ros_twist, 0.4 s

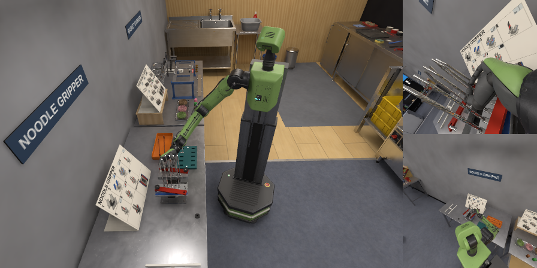R 571 -438 980, 83 53 -18, 54 -84 0, 3, tips 18 34 107, 18 60 109, 7 43 69, -11 41 61. Base. Camera 1309 45 1973, -71 -26 -65, -33 94 -2

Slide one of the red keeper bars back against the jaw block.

twist: {linear: {x: -0.061, y: -0.039, z: 0.012}, angular: {x: -0.08, y: 0.24, z: 0.00}}
gripper: {position: 0.004}
thumb: {thumb_x: 0.000, thumb_y: 0.000, thumb_z: 0.000}
index: {index_x: 0.000, index_y: 0.000, index_z: 0.000}
middle: {middle_x: -0.001, middle_y: 0.000, middle_z: 0.006}
ring: {ring_x: 0.003, ring_y: 0.000, ring_z: 0.009}
cmd_vel: {linear: {x: 0.000, y: 0.000}, angular: {z: 0.000}}
